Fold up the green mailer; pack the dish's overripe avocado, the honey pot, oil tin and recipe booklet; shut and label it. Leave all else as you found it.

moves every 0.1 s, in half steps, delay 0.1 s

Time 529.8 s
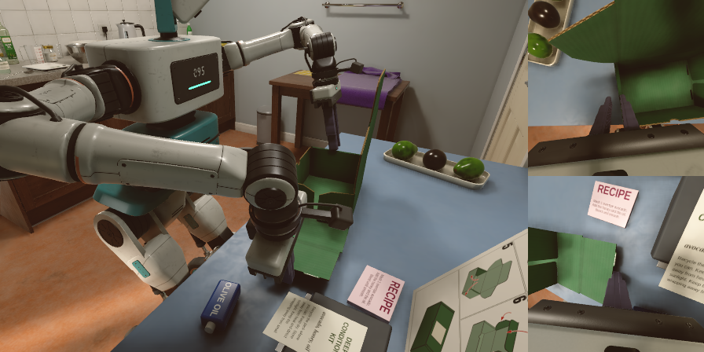C528 R510605354514594531463534414000e427530333 L550585454522597487460497408020e533518538

R513444529512500494500 L500528500515500496500
R513438537516500492515 L500528500515500496500
R515440548518502486500 L499528502512500497500
R518446557520506480540 L500528503
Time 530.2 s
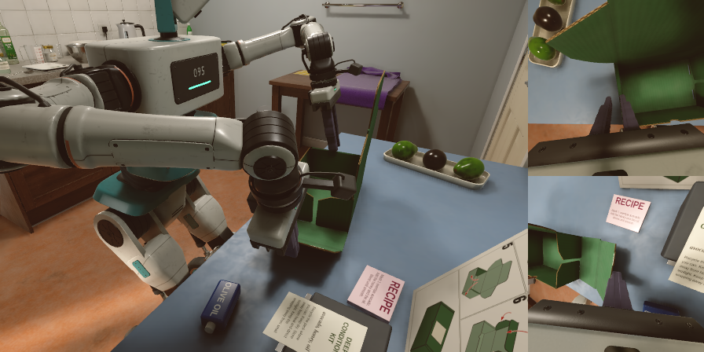C528 R512593359518590538465543417000e425528333 L550585453525597495460505409019e534515532

R522450575517510476500e468496497
R525456589515512476531
R523474585509512477500
R517496572506512477521
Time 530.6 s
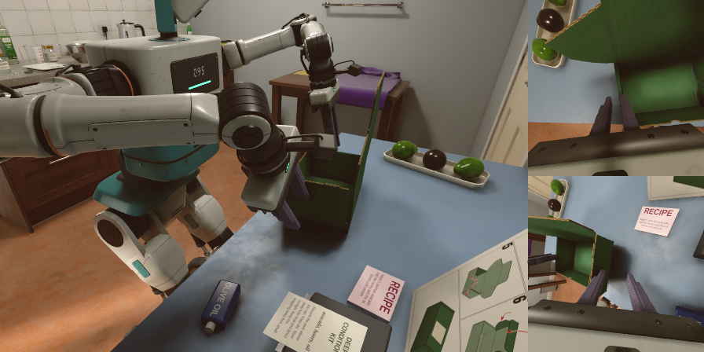C528 R516581375536581547468558425061e418528333 L550585453526597497460508409019e534515530

R517512566505514479500
R517518566503514482504
R517522562501508488500
R519524556500504493500
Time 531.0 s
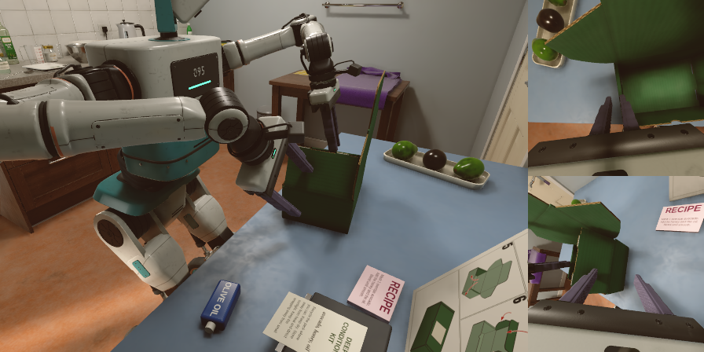C528 R520582390553572544470565430086e415529332 L550585453526596497460508409019e534515530

R519526548497500500500e545484505
R519524546493498503497
R521528540489500505500
R517532532484500508486
